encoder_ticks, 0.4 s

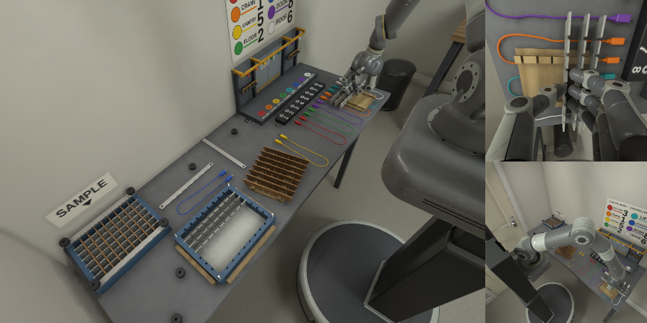R joints 61 57 5 96 0 27 -66, 407 -478 849, 15 -1 -99, 98 -10 15, 6, tips 0 -15 176, 30 14 178, 0 14 178, -30 14 178. Torso joints 884. Base. Camera 165 565 1556, 43 -47 -77, -79 -61 -7
2746,2692,2108,3135,2051,2350,1297,6,0,-15,176,30,14,178,0,14,178,-30,14,178,884,0,0,2048

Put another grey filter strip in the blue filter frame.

2743,2700,2106,3131,2052,2343,1300,6,0,-15,175,30,14,178,0,13,179,-30,14,178,884,0,0,2048
